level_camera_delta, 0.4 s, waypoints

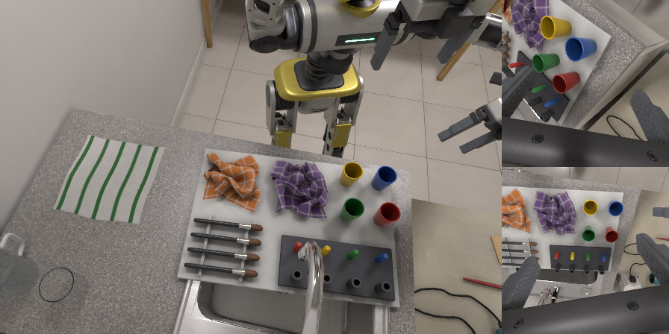R 280 389 411, 0 100 0, 99 0 15, 110. L 503 639 404, -58 81 -10, 81 59 9, 110. Base. Camera 1011, 3 89 46, 100 -3 0

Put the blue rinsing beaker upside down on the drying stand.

R500500500500500500500 L436530490494513471500 B500500500
